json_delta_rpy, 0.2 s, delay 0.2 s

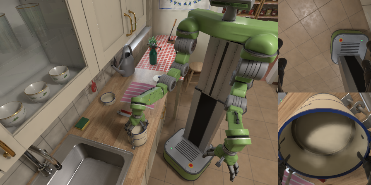R 580 -131 131, -2 -18 -98, 99 -13 1, 120, tips 19 -70 147, 18 66 147, -18 65 147, -18 -69 146. L 414 330 136, 0 0 -100, 0 -100 0, 126, tips 18 74 147, 18 -74 147, -18 -74 147, -18 74 147. Base. Camera 910 357 940, -45 -60 -66, -77 64 -5

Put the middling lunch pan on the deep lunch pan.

{"right": {"position": {"x": 0.0, "y": -0.2, "z": 2.0}, "grip": 1.00, "thumb": {"thumb_x": 0.0, "thumb_y": -2.8, "thumb_z": 0.7}, "index": {"index_x": 0.0, "index_y": 2.0, "index_z": 0.6}, "middle": {"middle_x": 0.0, "middle_y": 2.9, "middle_z": 0.7}, "ring": {"ring_x": 0.0, "ring_y": -1.1, "ring_z": -0.1}}}
